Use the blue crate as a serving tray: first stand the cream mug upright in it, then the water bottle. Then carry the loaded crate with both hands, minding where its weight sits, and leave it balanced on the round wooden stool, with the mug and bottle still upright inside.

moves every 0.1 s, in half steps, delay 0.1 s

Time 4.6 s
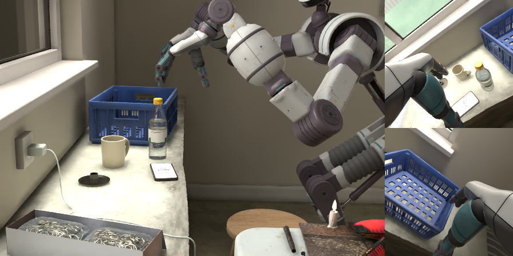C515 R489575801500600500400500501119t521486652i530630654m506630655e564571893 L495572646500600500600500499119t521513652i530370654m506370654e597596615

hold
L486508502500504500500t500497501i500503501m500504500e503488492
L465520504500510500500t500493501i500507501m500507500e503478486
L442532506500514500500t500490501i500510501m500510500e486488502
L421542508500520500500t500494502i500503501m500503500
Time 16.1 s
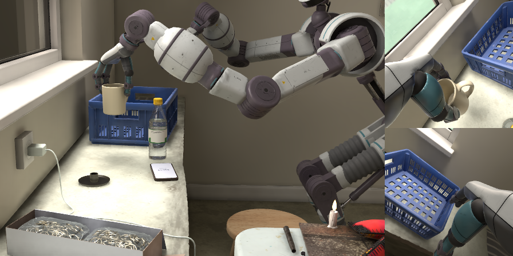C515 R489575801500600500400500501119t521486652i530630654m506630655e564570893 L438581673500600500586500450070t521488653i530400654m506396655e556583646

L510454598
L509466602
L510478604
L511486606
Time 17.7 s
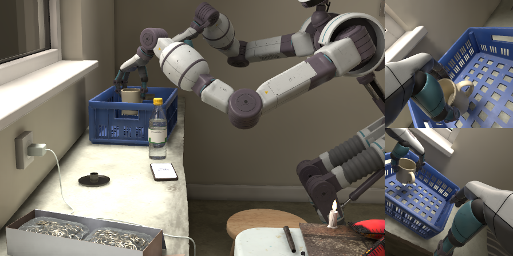C515 R489575801500600500400500501119t521486652i530630654m506630655e564571893 L445601744500600500586499449070t521488653i530400654m506396655e549598675

L500530500
hold
hold
hold
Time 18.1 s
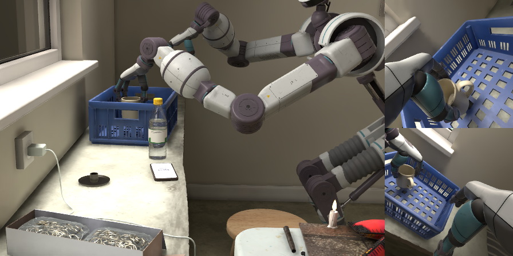C515 R489575801500600500400500501119t521486652i530630654m506630655e564571893 L445607744500600500586500449070t521488653i530400654m506396655e552602675

hold
hold
L500522500
L502546499
L502556499
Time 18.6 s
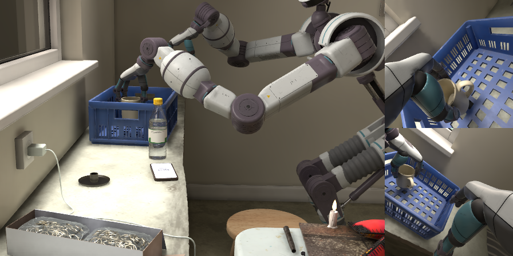C515 R489575801500600500400500501119t521486652i530630654m506630655e564570893 L445609744500600500586500449070t521488653i530400654m506396655e552603675

L500548500
L500534500
L501522502
L500516500
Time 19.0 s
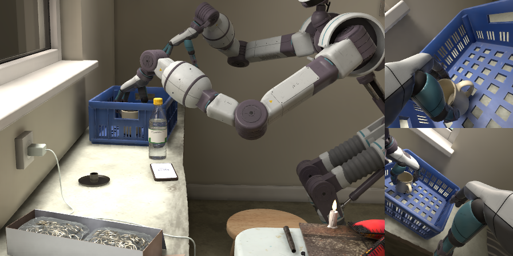C515 R489575801500600500400500501119t521486652i530630654m506630655e564571893 L445620744500600500586500449070t521488653i530400654m506396655e555608675

L500514500
hold
hold
L500504500t500490500i500506500m500504500
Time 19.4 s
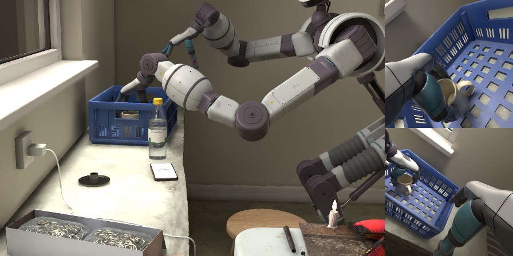C515 R489575801500600500400500501119t521486652i530630654m506630655e565570893 L445622744500600500586500449070t521488653i530400654m506396654e556609675

Lt501500500i500501500m500501500
L500502500t500501500i500499500m500499500
L500500500
Lt500501500i500499500m500499500
L500492500i500499500m500499500
L500470500t500505500i500495500m500495500
L501444497t500502500m500497500
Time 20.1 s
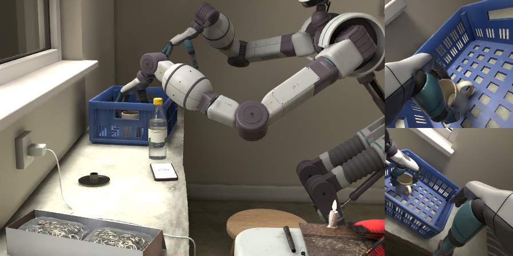C515 R489575801500600500400500501119t521486652i530630654m506630655e565571893 L445621744500600500586500449075t522491653i530398655m506394655e556609675

L507420486t500504500i500493500m500495500
L513408473t500505500i500492500m500494500
L519406456t500504500m500496500
L526416442500504500500
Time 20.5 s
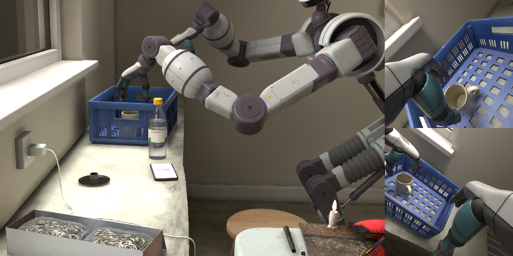C515 R489575801500600500400500501119t521486652i530630654m506630655e565571893 L446603740499600500586500449088t521496653i530389655m506387655e553603673

L529424428500506500500
L534436419501508497500e510470440
L537450411501512497500
L539462406499516498500
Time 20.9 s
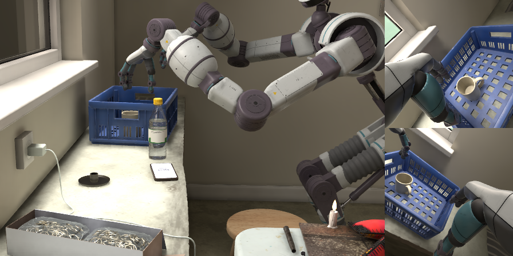C515 R489575801500600500400500501119t521486652i530630654m506630655e565571893 L453588724499600500584501445090t521497653i530387655m506386655e554597662

L540476403499516498500
L542486401501518497500
L543492398501518497500
L543494398499518498500
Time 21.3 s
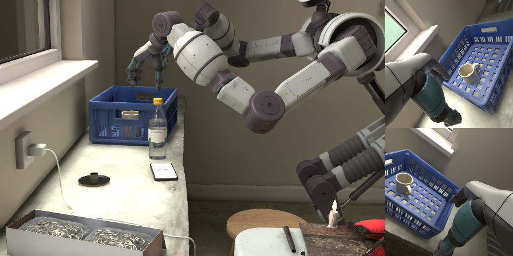C515 R489575801500600500400500501119t521486652i530630654m506630655e565571893 L462582703499600500576501435090t521497653i530387655m506386655e561595647

L543496400499518498500
L541496405499518498500
L531496422501514497500
L522498443501510497500
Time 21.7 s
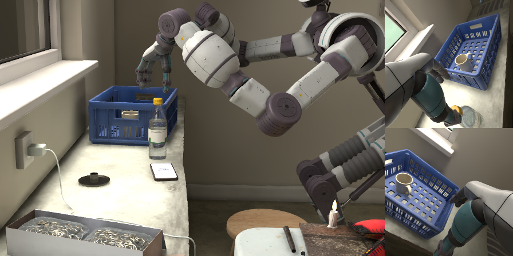C515 R489575801500600500400500501119t521486652i530630654m506630655e565571893 L472581682499600500567501425090t521497653i530387655m506386655e571594635

L511500469499506498500
hold
hold
hold
